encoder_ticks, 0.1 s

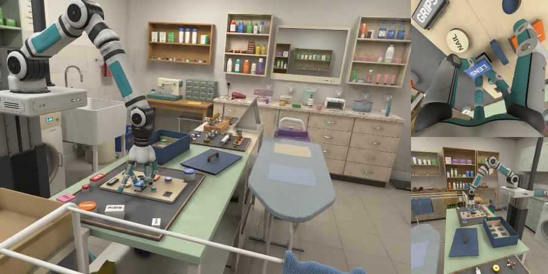R joints 4 51 99 -1 31 -3, 593 -34 50, -2 -1 -100, 100 0 -2, 26, tips 0 -22 147, 89 -29 145, 13 15 146, -13 16 146, -95 -31 144. Torso joints 835. Base. Camera 1086 -906 519, -27 92 -27, 95 30 7
2088,2630,3172,2040,2398,2014,26,0,-22,147,89,-29,145,13,15,146,-13,16,146,-95,-31,144,835,0,0,2048

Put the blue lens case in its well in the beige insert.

2088,2640,3169,2038,2392,2017,12,0,-8,139,89,-29,145,15,6,143,-16,9,143,-99,-32,140,835,0,0,2048
